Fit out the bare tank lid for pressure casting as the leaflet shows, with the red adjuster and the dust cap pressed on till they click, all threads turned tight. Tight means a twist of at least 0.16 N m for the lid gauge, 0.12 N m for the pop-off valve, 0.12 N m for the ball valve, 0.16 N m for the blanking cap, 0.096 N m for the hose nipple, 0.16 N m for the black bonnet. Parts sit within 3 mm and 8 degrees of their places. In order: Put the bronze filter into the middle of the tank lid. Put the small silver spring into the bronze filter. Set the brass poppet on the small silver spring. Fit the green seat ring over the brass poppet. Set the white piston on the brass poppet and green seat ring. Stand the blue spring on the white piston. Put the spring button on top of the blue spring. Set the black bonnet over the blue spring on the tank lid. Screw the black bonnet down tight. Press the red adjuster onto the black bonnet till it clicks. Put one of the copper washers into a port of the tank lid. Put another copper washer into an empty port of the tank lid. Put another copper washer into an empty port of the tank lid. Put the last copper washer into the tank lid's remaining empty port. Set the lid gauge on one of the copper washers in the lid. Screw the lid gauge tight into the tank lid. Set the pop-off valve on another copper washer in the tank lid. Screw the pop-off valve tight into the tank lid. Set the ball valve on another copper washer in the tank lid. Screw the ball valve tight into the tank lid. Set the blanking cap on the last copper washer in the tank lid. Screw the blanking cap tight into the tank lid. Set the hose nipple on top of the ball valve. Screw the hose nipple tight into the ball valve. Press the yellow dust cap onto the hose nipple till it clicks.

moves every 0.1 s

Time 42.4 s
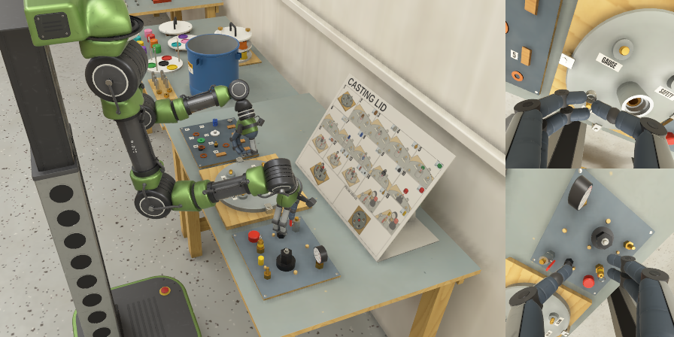C538 R528762517500600500453500412050t500466645i512533647m488533647e436728507 L494770614483599496565508425003t500511629i512488632m488494630e407725615

L524504447499511500500
L518507458499509500500
L511506474499506499500
hold
hold
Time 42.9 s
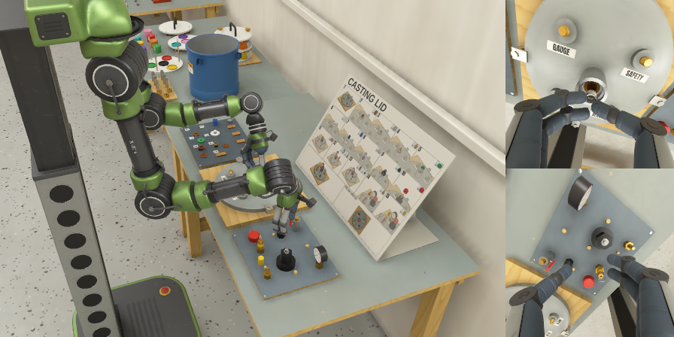C538 R528762517500600500453500412050t500466645i512533647m488533647e436728507 L502773597483598497556507417003t500511629i512488632m488494630e415723612

hold
hold
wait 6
L498499501
hold
hold
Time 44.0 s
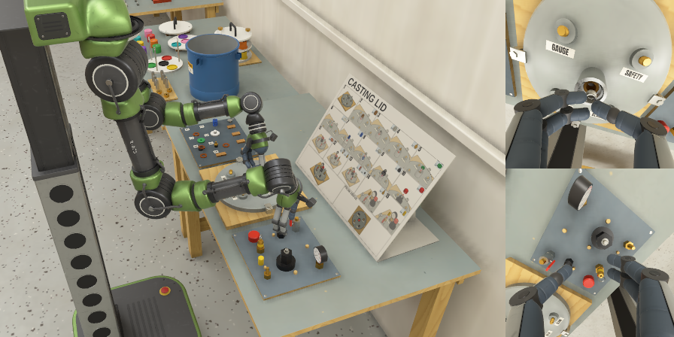C538 R528762517500600500453500412050t500466645i512533647m488533647e436728507 L502773598483599497556506417003t500511629i512488632m488494630e415723612

hold
L499504500502500502500
L498508500503501504500
L499510500
L499509500
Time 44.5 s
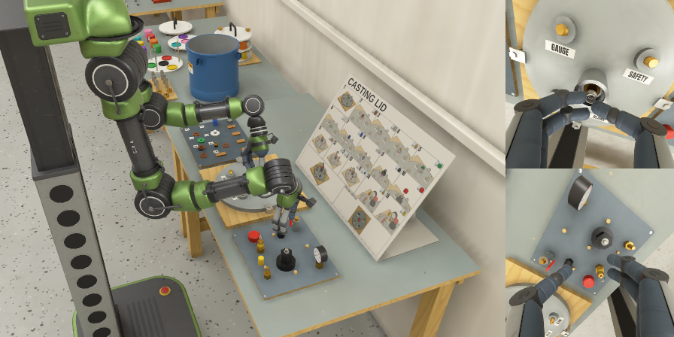C538 R528762517500600500453500412050t500466645i512533647m488533647e436728507 L501775598480598499555510417003t500511629i512488632m488494630e416723611

L499507500501500501500
hold
Lt500497499i500507496
hold
hold
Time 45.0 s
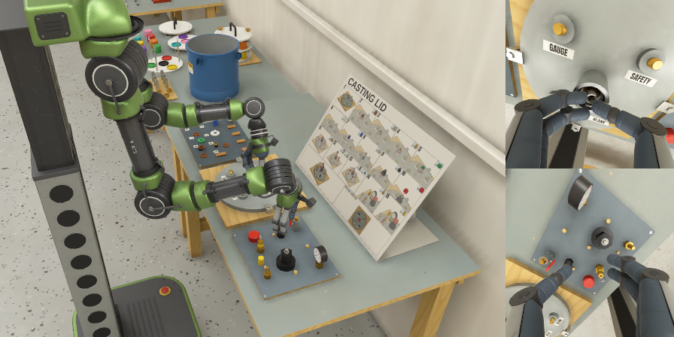C538 R528762517500600500453500412050t500466645i512533647m488533647e436728507 L501777598479598500555512417003t500511630i512489631m488494630e417722611

hold
hold
hold
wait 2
L498499501
hold
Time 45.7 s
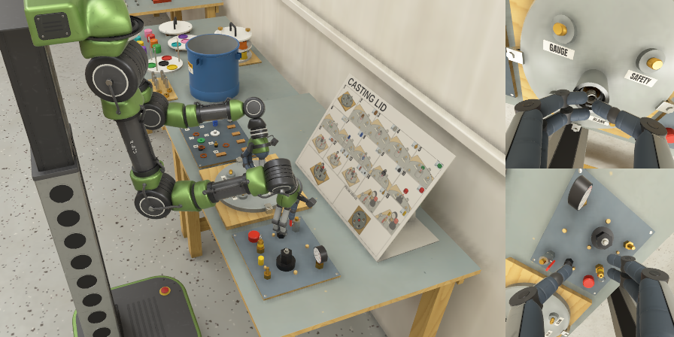C538 R528762517500600500453500412050t500466645i512533647m488533647e436728507 L501776598479598500555511417003t500511630i512489631m488494630e417722611

hold
L499499500
hold
Li500505498
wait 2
Lt500498499i500503499
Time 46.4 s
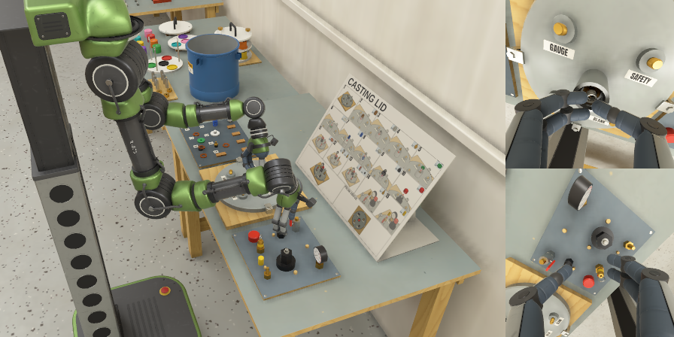C538 R528762517500600500453500412050t500466645i512533647m488533647e436728507 L501776598479598500555511417003t500511630i512489631m488494630e417722611

Lt500501500i500500499
Lt500502500i500498500m500498500
Lt500503500i500497500m500497500
Lt500504500i500496500m500493500
Li500498500
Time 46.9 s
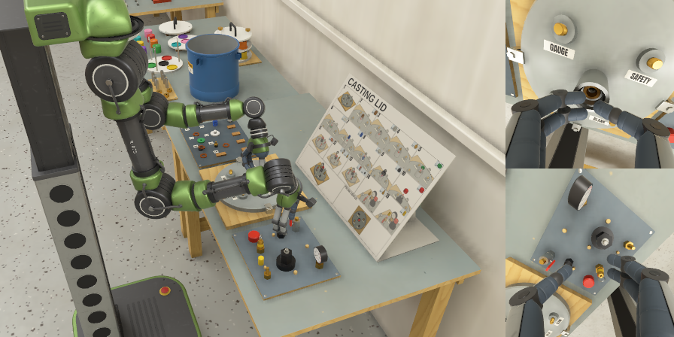C538 R528762517500600500453500412050t500466645i512533647m488533647e436728507 L501776598479598500555511417009t500514630i512486631m488489630e417722611

Lt500503500
Lt500503500
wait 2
L499497500500500499500t500502501
L499494500500500497500
L498490500500500493500
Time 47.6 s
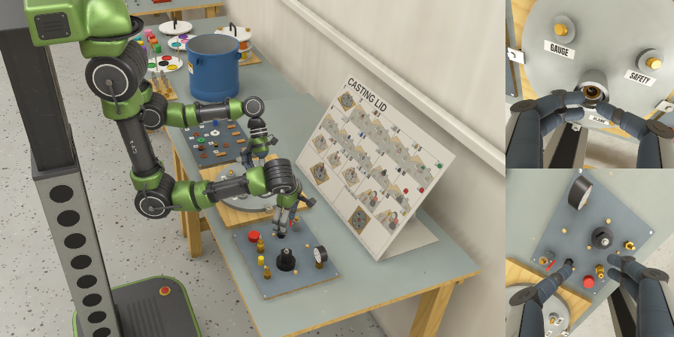C538 R528762517500600500453500412050t500466645i512533647m488533647e436728507 L501776598480598500555511417014t500517630i512486631m488487630e416723611

L497487500500500488500t500499500
L497485500500500486500m500500501
L497487501500500486500
L498490501500500489500t500499500
L498494501
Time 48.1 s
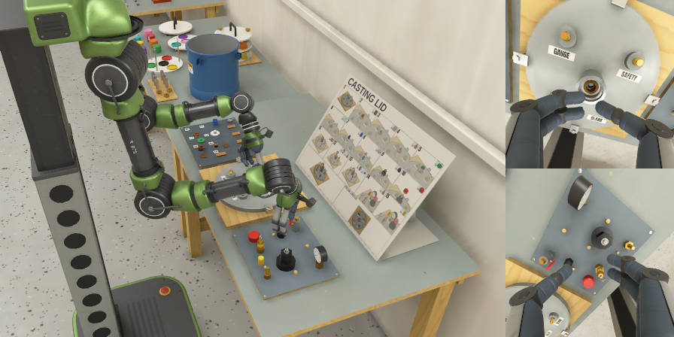C538 R528762517500600500453500412050t500466645i512533647m488533647e436728507 L501771598498600500556501417013t500516630i512486631m488486631e407726611

hold
hold
hold
hold
Lm500499500
Lt500507506i500494506m500493506
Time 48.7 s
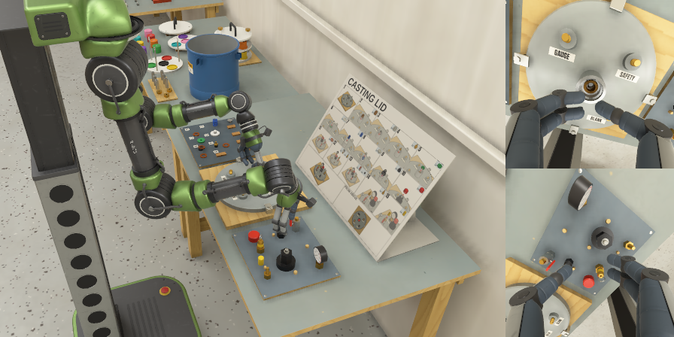C538 R528762517500600500453500412050t500466645i512533647m488533647e436728507 L501770598500600500556500417013t500516630i512485631m488486631e406726611

Lt500526516i500475516m500475516
Lt500546517i500459517m500459517
Lt500548510i500453510m500452510
Li500467501
Lt500519497i500478497m500478497
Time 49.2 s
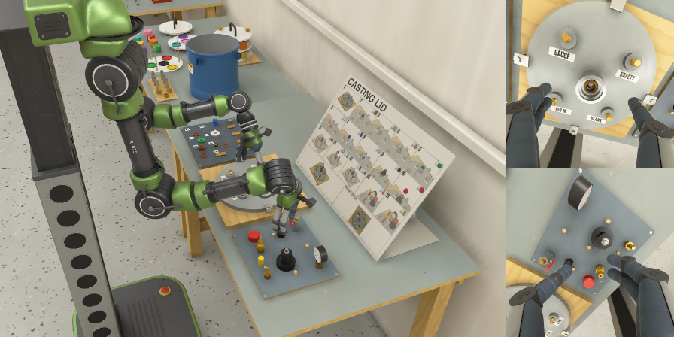C538 R528762517500600500453500412050t500466645i512533647m488533647e436728507 L501770598500600500556500417119t500569647i512434648m488433649e406726611

hold
hold
L498497502500499500500t500497499i500504499m500503499
L497495505499498501500t500488500i500512500m500512500
L494494511499497502500i500512500m500512500
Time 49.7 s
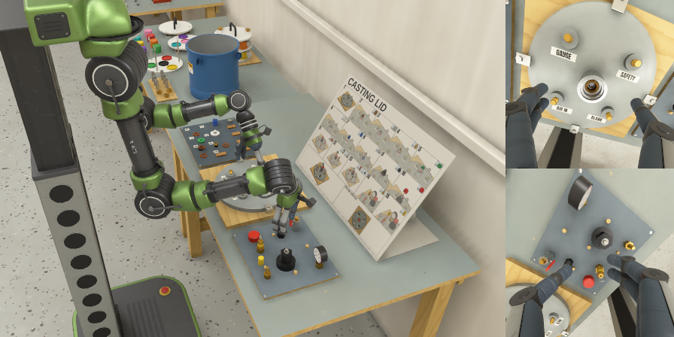C538 R528762517500600500453500412050t500466645i512533647m488533647e436728507 L501769599499600500557500418115t500567646i512435647m488435647e405726611

L492494515499496503500t500489500i500511500m500512500
L489496520499496504500t500489500i500511500m500511500
L488497523499495504500t500489500i500511500m500512500
L486498525499494505500t500489500i500511500m500512500
L486499526499494505500t500490500i500511500m500512500
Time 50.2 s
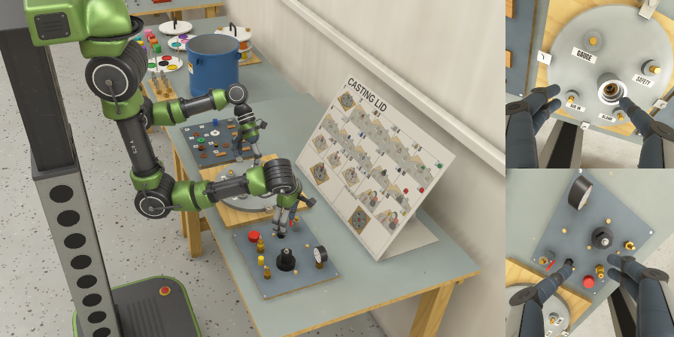C538 R528762517500600500453500412050t500466645i512533647m488533647e436728507 L496768607493600498563502422082t500551646i512451647m488452647e404726613

L486499526499494505500t500489500i500511500m500512500
L486500527499494505500t500489500i500512500m500512500
L486501527499494505500t500489500i500512500m500512500
L486502527499494505500t500489500i500512500m500512500
L486502526499494505500t500488500i500512500m500512500
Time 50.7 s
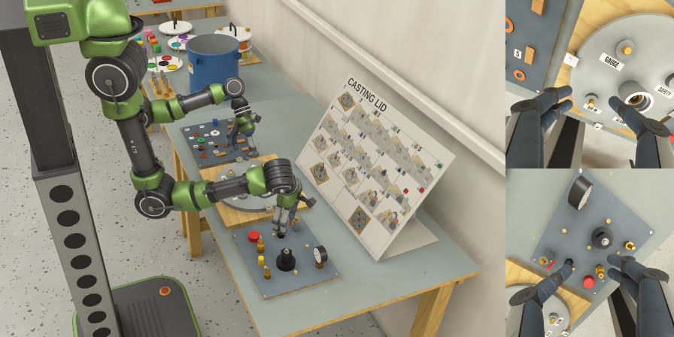C538 R528762517500600500453500412050t500466645i512533647m488533647e436728507 L490768618487599495569505428049t500535646i512468647m488470647e402726615

L486502526499494505500t500487500i500513500m500512500
L486502526499494505500t500487500i500513500m500513500
L486503526499494505500t500487500i500512500m500511500
L486503526499493505500t500496499i500503499m500503499
L486503526499494505500t500493497i500506498m500505498
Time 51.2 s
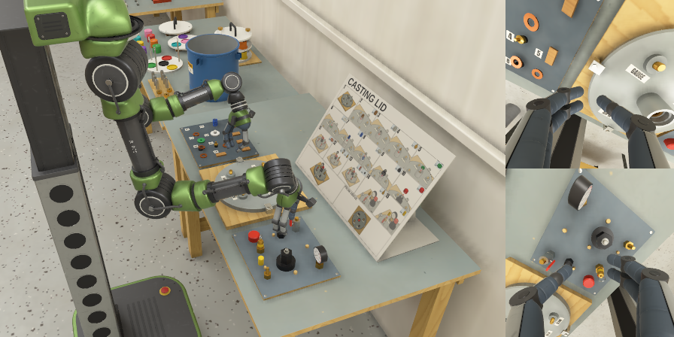C538 R528762517500600500453500412050t500466645i512533647m488533647e436728507 L484770629480598491575509434019t500519646i512483647m488484646e402727617

L486503526499494505500t500497499i500502499m500502499
L486503526499494505500t500494499i500504500m500504500
L486504527499494505500t500496499i500503499m500504499
L486505527499494505500
L486505526499494505500t500501501i500500501m500499501
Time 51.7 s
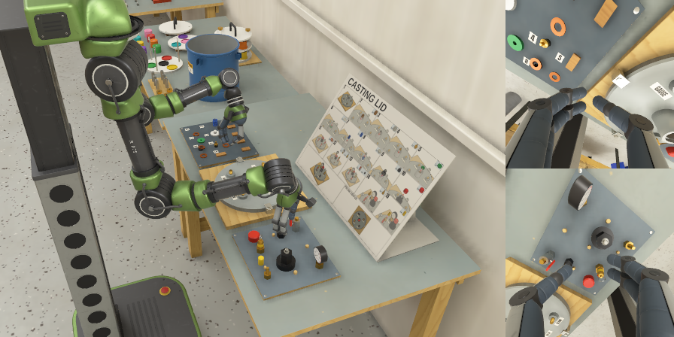C538 R528762517500600500453500412050t500466645i512533647m488533647e436728507 L478772640474596487580513441008t500513644i512487645m488488645e402726620

L487505526499494505500t500499500i500501500m500501500
L487505526499494505500t500498500i500502500
L486506526499494505500t500502501i500499501m500499501
L486507525498494506500m500498501
L486507525499494505500
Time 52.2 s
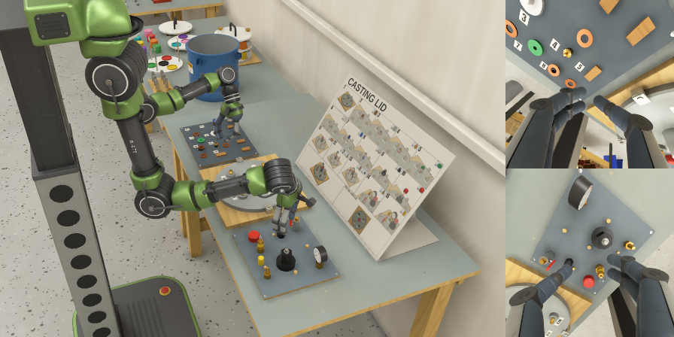C538 R528762518500600500453500412050t500466645i512533647m488533647e436728507 L473774651468593482583518448011t500515645i512486647m488487646e403726623

L487507525499494505500
L487508525499494505500
L487510524499494505500
L487511523499494505500
L489512520499494504500
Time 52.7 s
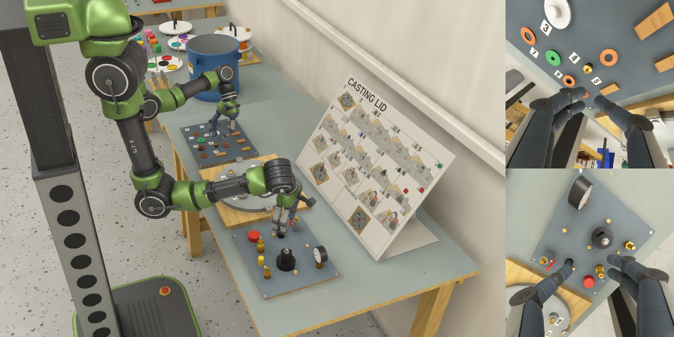C538 R528762518500600500453500412050t500466645i512533647m488533647e436728507 L467778661463590477586524455012t500515645i512486647m488486646e405725627

L491512516499495504500
L493512511499496503500
L496511507500497503500
hold
hold
